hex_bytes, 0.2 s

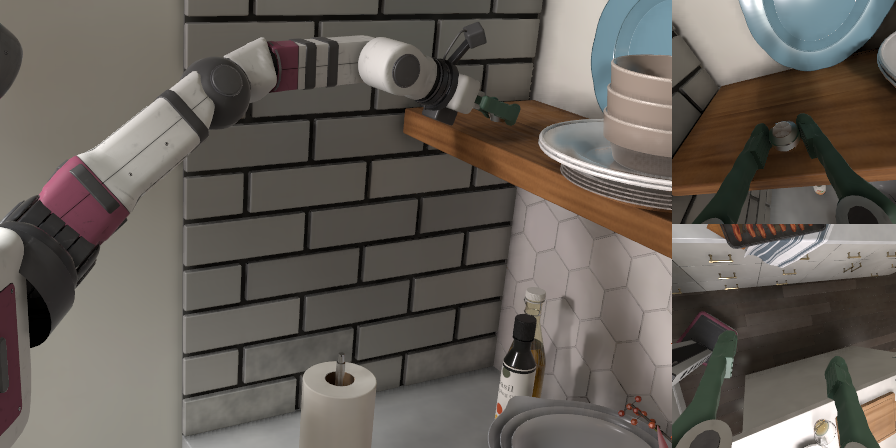R -207 345 356, 41 90 -15, 6 -19 -98, 100. L 250 289 1310, 78 34 52, 55 1 -84, 30. Camera 863, 2 34 94, 100 -6 0

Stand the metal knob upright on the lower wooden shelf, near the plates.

8008008008008008000007907F889D7FE8047F2CC3
